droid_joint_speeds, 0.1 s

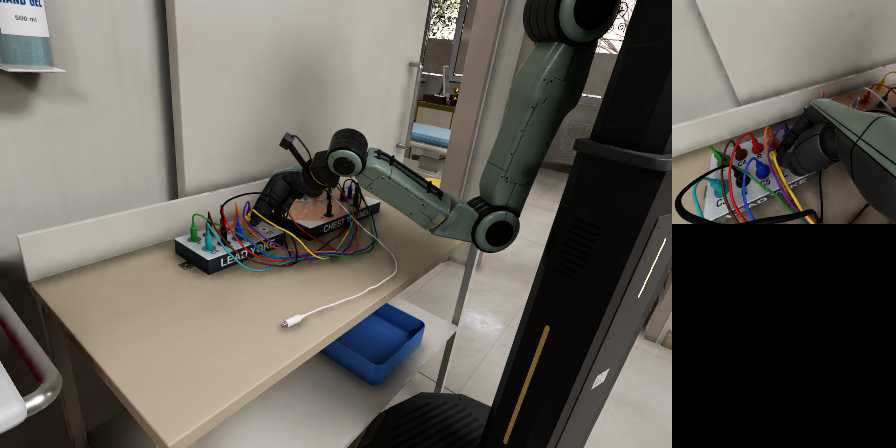R joints -66 1 118 -31 -81 93, 382 445 75, 15 61 -78, 95 -32 -7, 0, tips 17 50 148, 23 64 149, 8 54 75, -13 52 68. Torso joints 608. Base. Camera -378 748 424, 76 -51 -40, -52 -85 9

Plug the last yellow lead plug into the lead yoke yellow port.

[0.00, 0.00, 0.00, 0.00, 0.00, 0.00, 1.00, 0.000, 0.017, -0.008, 0.001, -0.019, -0.005, 0.000, 0.000, 0.000, 0.000, 0.000, 0.000, 0.000, 0.000, 0.000, 0.00]
